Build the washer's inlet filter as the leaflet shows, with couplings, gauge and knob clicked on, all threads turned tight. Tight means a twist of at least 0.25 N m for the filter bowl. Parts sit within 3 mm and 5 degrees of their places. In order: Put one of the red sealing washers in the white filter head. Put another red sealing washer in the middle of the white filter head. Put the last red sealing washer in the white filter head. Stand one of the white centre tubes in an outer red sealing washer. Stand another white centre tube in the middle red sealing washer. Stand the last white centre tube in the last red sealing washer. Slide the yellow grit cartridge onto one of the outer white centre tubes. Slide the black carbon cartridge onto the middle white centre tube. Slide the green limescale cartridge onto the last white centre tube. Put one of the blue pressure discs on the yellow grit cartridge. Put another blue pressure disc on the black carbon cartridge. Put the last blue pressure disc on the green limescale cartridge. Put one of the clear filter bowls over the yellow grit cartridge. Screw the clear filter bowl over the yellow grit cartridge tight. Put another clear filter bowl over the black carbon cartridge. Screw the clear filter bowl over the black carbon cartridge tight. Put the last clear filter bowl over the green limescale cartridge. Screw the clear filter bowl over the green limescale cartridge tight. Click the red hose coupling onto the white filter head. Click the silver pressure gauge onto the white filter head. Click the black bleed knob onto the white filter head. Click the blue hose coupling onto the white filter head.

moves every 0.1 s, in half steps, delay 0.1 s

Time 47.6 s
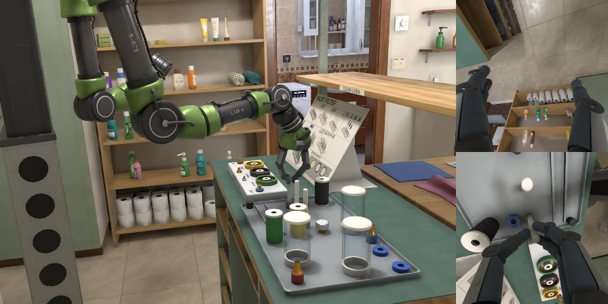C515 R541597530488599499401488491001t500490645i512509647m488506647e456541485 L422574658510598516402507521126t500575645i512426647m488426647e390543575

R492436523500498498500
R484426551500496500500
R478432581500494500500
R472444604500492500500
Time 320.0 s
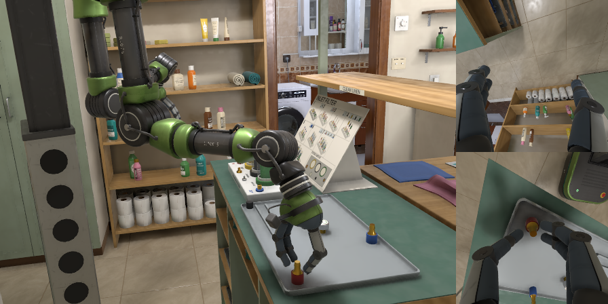C515 R531609434496600504434494575027t500477646i512521647m488521647e447543489 L426574672510598516402507519126t500575645i512426647m488426647e395543589

R498512500
R498512500
R498512500
R498512500
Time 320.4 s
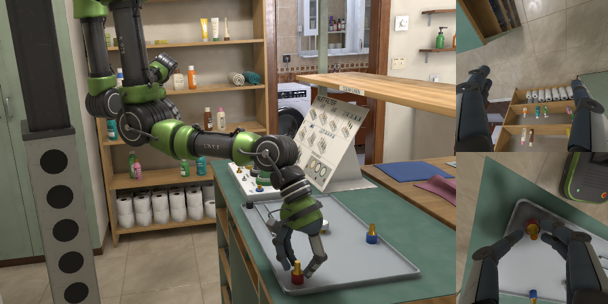C515 R531611434496600504434494575027t500477646i512521647m488521647e448543489 L426574672510598516402507519126t500575645i512426647m488426647e395543589

R498512500
R498512500
R496510500
hold
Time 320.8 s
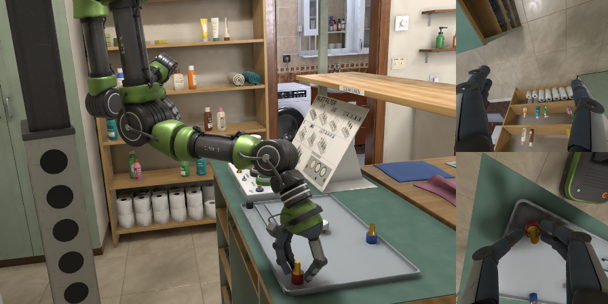C515 R531613434496600504434494575027t500477646i512521647m488521647e448543489 L426574672510598516402507519126t500575645i512426647m488426647e395543589

hold
R498500500
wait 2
Rt500505500i500494500m500495500
hold
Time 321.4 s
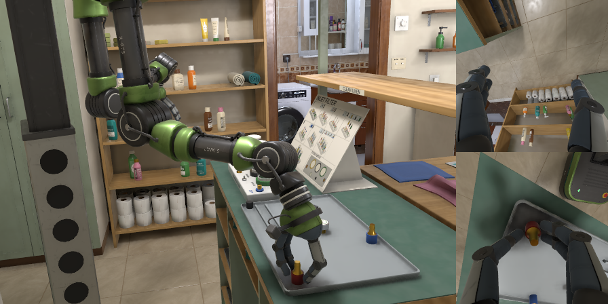C515 R531614435496600504434494575027t500477646i512521647m488521647e448543489 L426574672510598516402507519126t500575645i512426647m488426647e395543589

Rt500505500i500494500m500495500
Rt500501500i500499500m500495500
Ri500499499m500495500
Rm500495500
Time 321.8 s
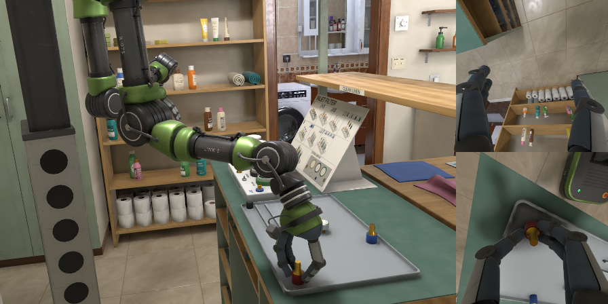C515 R531614434496600504434494575019t500481646i512518647m488516647e448543489 L426574672510598516402507519126t500575645i512426647m488426647e395543589

Rt500506498i500495498m500498499
Rt500513495i500490497m500493497
Ri500490497
Rt500513495i500489496m500491496
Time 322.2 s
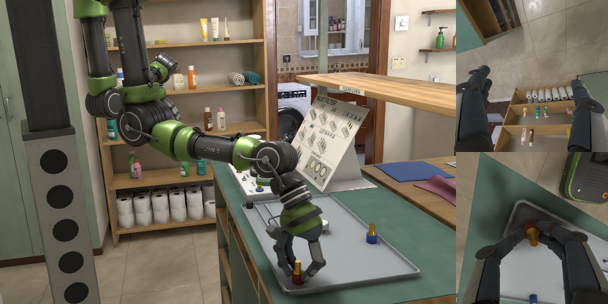C515 R531614434496600504434494575016t500482645i512516647m488514647e448543489 L426574672510598516402507519126t500575645i512426647m488426647e395543589

R498488504t500513495i500488496m500490496
R497470514500498498500
R492450537500494498500t500514495i500488496m500490496
R490440569500490500500m500489496
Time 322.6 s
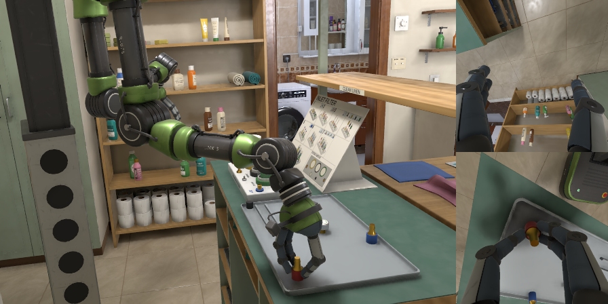C515 R530611436496600504434494575015t500483645i512516647m488514646e447543489 L426574672510598516402507519126t500575645i512426647m488426647e395543589

R487438599500488500500i500487496
R483440617500486500500t500516494i500486495m500487495
R482444625500484500500t500518492i500484494m500486494
R482448629502484500500
